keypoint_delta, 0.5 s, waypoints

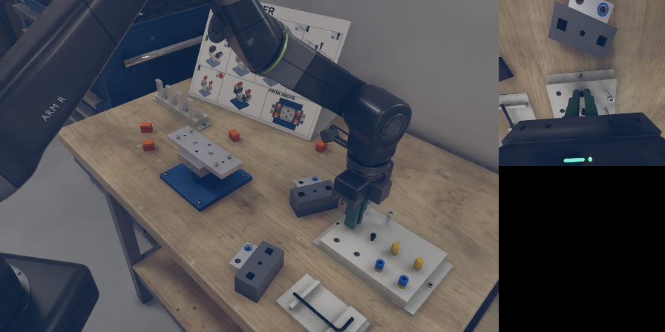R 191 542 513, 0 100 0, 73 0 68, 9. Base. Camera 1386, 0 63 78, 100 1 0

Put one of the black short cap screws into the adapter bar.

R500451500506500506494500495
